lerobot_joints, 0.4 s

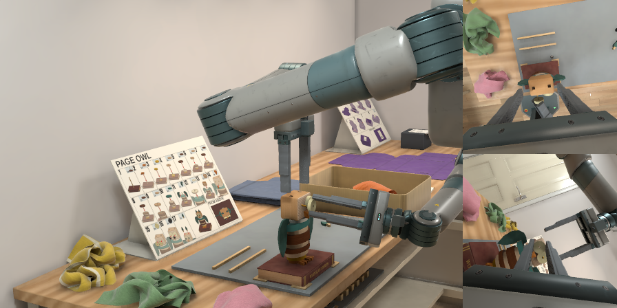R joints 16 35 -90 114 -88 -70 -136, 446 -51 195, 93 33 17, 2 -50 86, 30. L joints 70 9 -81 102 72 -100 92, 507 -62 243, 0 1 -100, 4 -100 -1, 91. Torso joints 884. Base. Camera -331 1461 680, 55 -81 -20, -83 -55 -3
{"right_j1.pos": 16.2, "right_j2.pos": 35.0, "right_j3.pos": -89.5, "right_j4.pos": 114.0, "right_j5.pos": -88.0, "right_j6.pos": -69.6, "right_j7.pos": -136.3, "right_grip.pos": 24, "left_j1.pos": 69.8, "left_j2.pos": 8.6, "left_j3.pos": -80.7, "left_j4.pos": 102.0, "left_j5.pos": 71.5, "left_j6.pos": -100.0, "left_j7.pos": 92.3, "left_grip.pos": 71, "t1.pos": 884.2, "forward.pos": 0.0, "left.pos": 0.0, "turn_left.pos": 0.0}

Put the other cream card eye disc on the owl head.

{"right_j1.pos": 16.2, "right_j2.pos": 35.0, "right_j3.pos": -89.5, "right_j4.pos": 114.1, "right_j5.pos": -87.9, "right_j6.pos": -69.6, "right_j7.pos": -136.4, "right_grip.pos": 0, "left_j1.pos": 69.9, "left_j2.pos": 7.5, "left_j3.pos": -80.7, "left_j4.pos": 100.9, "left_j5.pos": 71.2, "left_j6.pos": -99.8, "left_j7.pos": 92.1, "left_grip.pos": 71, "t1.pos": 884.1, "forward.pos": 0.0, "left.pos": 0.0, "turn_left.pos": 0.0}
